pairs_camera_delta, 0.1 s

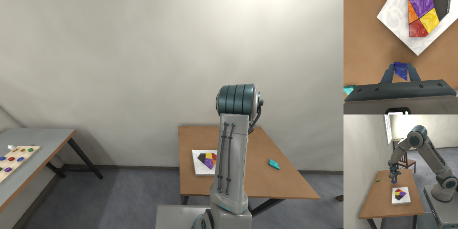R 383 224 740, 0 79 61, -73 -42 54, 37. Base. Camera 1519, 0 -79 -61

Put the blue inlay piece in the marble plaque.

position x=-21 y=-4 z=-6 rotation rx=+0.0 ry=-13.3 rz=-10.3 grip=-5 | base forward=+0 left=+0 turn_left=+0.0
